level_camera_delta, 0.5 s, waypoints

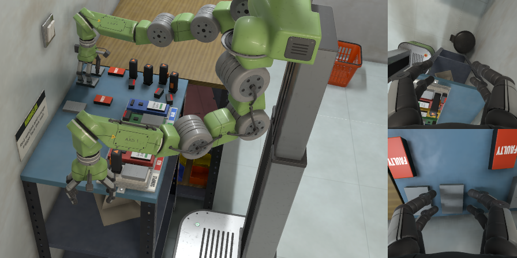R -322 1186 1595, 0 100 0, -21 0 -98, 60, tips 19 -38 147, 18 38 147, -18 38 147, -18 -38 146. L -193 1062 872, 0 100 0, -99 0 -13, 76, tips 18 46 146, 18 -46 147, -18 -46 147, -18 46 147. Base. Camera 1226, 6 67 74, 100 -9 0

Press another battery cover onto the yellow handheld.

R500525500500500500499t500500500i500500500m500500500r500500500 L500500500500500500501i500499500m500499500r500500500 B500500500
